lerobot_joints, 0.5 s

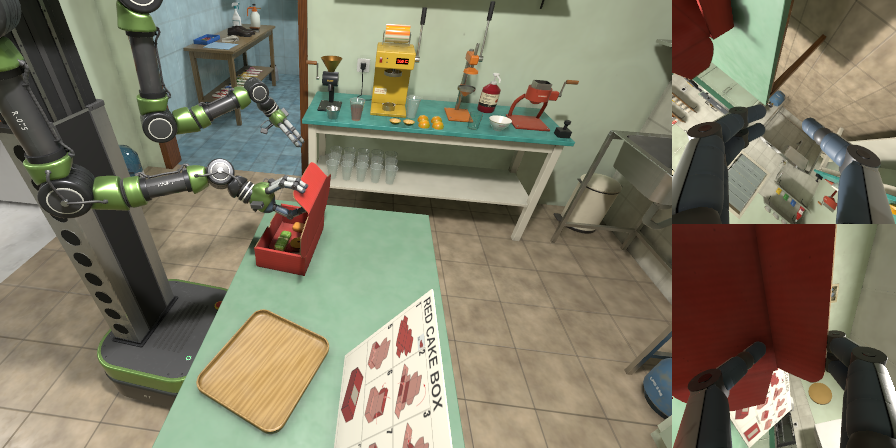R joints -35 -5 97 -41 -49 52, 597 -22 1009, 99 -2 13, -13 0 99, 46, tips 0 -29 146, 12 34 147, -12 34 147. L joints 40 -12 120 0 -75 -90, 455 419 962, 73 -22 -64, -23 81 -54, 40, tips 0 29 146, 12 -28 147, -12 -28 147. Torso joints 706. Base. Camera 822 -776 1534, -13 78 -61, 98 20 4
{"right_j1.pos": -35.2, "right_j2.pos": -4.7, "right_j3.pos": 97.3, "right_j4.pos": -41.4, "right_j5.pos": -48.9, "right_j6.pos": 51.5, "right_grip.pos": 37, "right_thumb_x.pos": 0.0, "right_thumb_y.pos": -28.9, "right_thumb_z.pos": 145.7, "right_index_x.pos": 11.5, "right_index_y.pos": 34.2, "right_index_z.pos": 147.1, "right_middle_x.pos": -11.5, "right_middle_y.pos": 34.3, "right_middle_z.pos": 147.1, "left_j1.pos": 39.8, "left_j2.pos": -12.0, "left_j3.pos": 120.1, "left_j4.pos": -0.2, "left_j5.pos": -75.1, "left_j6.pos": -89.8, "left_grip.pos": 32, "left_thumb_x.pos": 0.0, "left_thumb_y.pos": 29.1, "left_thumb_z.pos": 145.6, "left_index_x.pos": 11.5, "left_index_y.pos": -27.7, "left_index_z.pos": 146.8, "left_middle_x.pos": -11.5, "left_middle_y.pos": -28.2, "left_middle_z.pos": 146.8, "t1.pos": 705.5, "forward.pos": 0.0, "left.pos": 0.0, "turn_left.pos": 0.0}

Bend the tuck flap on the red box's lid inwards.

{"right_j1.pos": -37.4, "right_j2.pos": -7.4, "right_j3.pos": 95.9, "right_j4.pos": -40.0, "right_j5.pos": -49.5, "right_j6.pos": 53.4, "right_grip.pos": 30, "right_thumb_x.pos": 0.0, "right_thumb_y.pos": -29.1, "right_thumb_z.pos": 145.8, "right_index_x.pos": 11.5, "right_index_y.pos": 27.4, "right_index_z.pos": 147.0, "right_middle_x.pos": -11.5, "right_middle_y.pos": 27.5, "right_middle_z.pos": 147.0, "left_j1.pos": 39.7, "left_j2.pos": -11.9, "left_j3.pos": 120.1, "left_j4.pos": -0.3, "left_j5.pos": -75.2, "left_j6.pos": -89.7, "left_grip.pos": 32, "left_thumb_x.pos": 0.0, "left_thumb_y.pos": 29.4, "left_thumb_z.pos": 145.5, "left_index_x.pos": 11.5, "left_index_y.pos": -27.6, "left_index_z.pos": 147.0, "left_middle_x.pos": -11.5, "left_middle_y.pos": -28.1, "left_middle_z.pos": 146.1, "t1.pos": 705.2, "forward.pos": 0.3, "left.pos": -0.2, "turn_left.pos": 0.0}
